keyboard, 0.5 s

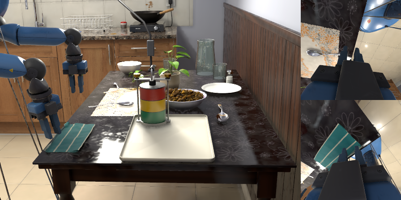R -340 460 1151, 14 99 9, -63 16 -76, 26. L -324 415 1526, 0 100 1, -100 0 8, 24. Base. Camera 525, -1 29 96, 100 3 0

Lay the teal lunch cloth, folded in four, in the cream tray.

R> d28 f5 s2 k4 q32 j4 L> d4 r3 w14 k1
